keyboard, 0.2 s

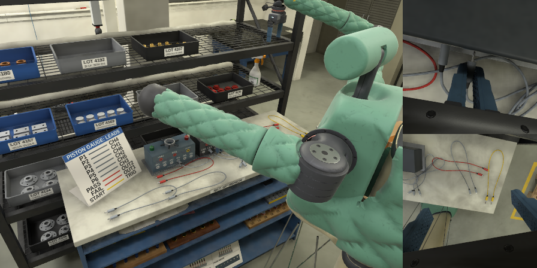R 392 404 1566, 0 100 0, 60 0 80, 110. L 120 912 1246, -15 96 24, 86 1 52, 10. Camera 957, 2 55 84, 100 -3 0

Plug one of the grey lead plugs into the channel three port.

L> a2 w4 x10
